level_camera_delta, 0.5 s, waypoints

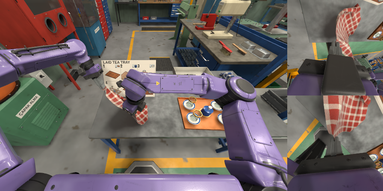R -51 412 241, -13 99 9, 54 0 84, 2. L -245 401 407, 31 93 -19, 95 -31 4, 2. Base. Head 0 50. Camera 1452, 0 77 64, 100 0 0

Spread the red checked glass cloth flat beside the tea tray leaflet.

R504495500501499500498 L500495497498496500498 B500500500 E501500
